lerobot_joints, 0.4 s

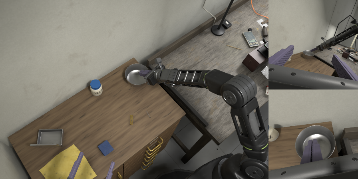R joints -16 42 -24 99 138 7 31, 719 -182 106, 72 11 -69, 15 -99 -1, 1. L joints -55 -52 -80 122 22 54 78, 433 284 330, 57 -82 -7, -82 -57 2, 110. Torso joints 559. Camera 216 321 1261, 35 -31 -89, -62 -78 3
{"right_j1.pos": -16.1, "right_j2.pos": 41.9, "right_j3.pos": -23.6, "right_j4.pos": 99.5, "right_j5.pos": 138.4, "right_j6.pos": 7.0, "right_j7.pos": 31.4, "right_grip.pos": 1, "left_j1.pos": -55.2, "left_j2.pos": -51.6, "left_j3.pos": -80.4, "left_j4.pos": 122.4, "left_j5.pos": 21.7, "left_j6.pos": 54.0, "left_j7.pos": 77.8, "left_grip.pos": 100, "t1.pos": 558.7}

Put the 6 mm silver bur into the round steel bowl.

{"right_j1.pos": -24.1, "right_j2.pos": 49.5, "right_j3.pos": -31.9, "right_j4.pos": 93.5, "right_j5.pos": 147.5, "right_j6.pos": 4.3, "right_j7.pos": 35.0, "right_grip.pos": 0, "left_j1.pos": -55.1, "left_j2.pos": -51.6, "left_j3.pos": -80.4, "left_j4.pos": 122.4, "left_j5.pos": 21.7, "left_j6.pos": 54.1, "left_j7.pos": 77.7, "left_grip.pos": 100, "t1.pos": 558.7}
